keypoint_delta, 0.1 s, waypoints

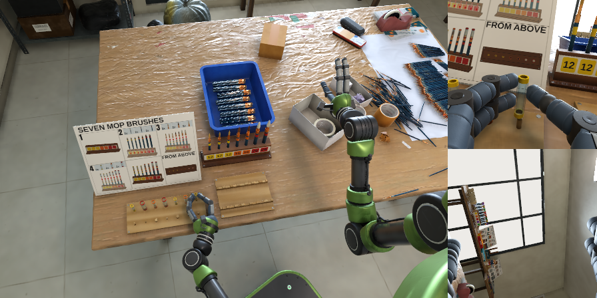R 393 752 763, -17 -26 95, 4 -97 -26, 126, tips 0 -75 146, 12 74 147, -12 74 147. L -68 1094 450, -33 0 94, 94 0 33, 7, tips 0 12 145, 12 -12 147, -12 -13 146. Base. Camera 1912, 3 85 52, 100 -3 0

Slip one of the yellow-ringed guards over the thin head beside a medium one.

R500500500t500500500i500500500m500500500 L510452513492500497506500502t500495498i500504498m500503499 B501499500
